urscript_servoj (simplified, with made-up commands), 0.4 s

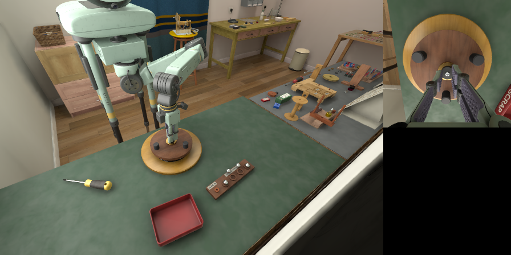R joints -70 112 77 124 65 88 -149, 599 15 92, 0 0 -100, 100 5 0, 20. Torso joints 598. Base. Camera 1083 -218 619, -61 43 -67, 56 83 2
servoj([-1.2151, 1.9461, 1.3469, 2.1699, 1.1369, 1.5309, -2.6057])
rq_move(213)
set_torso([0.598])
set_base([0.000, 0.000, 0.0000])

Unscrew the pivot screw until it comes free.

servoj([-1.1819, 1.8259, 1.2901, 2.1659, 1.1984, 1.6487, -1.8786])
